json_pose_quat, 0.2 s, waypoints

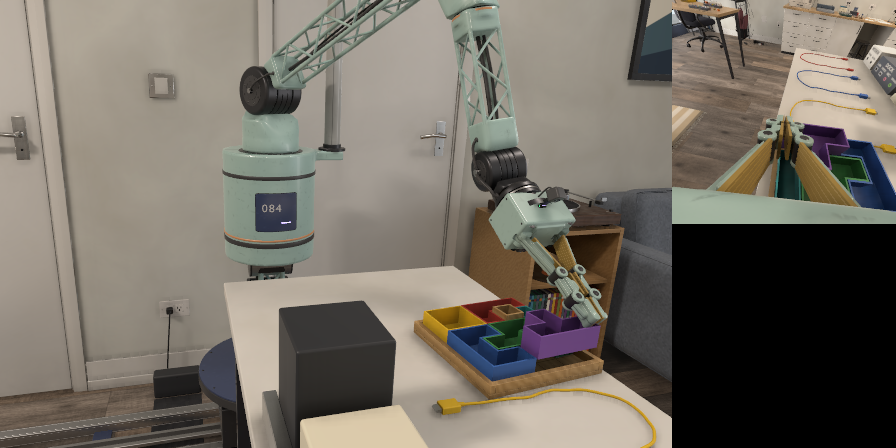R 961 396 99, 81 7 -59, 9 -100 0, 1. Camera 1596 -239 455, -93 27 -26, 27 96 3
{"arm": {"position": [0.961, 0.396, 0.099], "rotation": [0.019, -0.890, -0.040, -0.453], "gripper": 0.001}}

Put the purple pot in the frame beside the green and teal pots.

{"arm": {"position": [0.959, 0.395, 0.090], "rotation": [0.019, -0.890, -0.041, -0.454], "gripper": 0.000}}
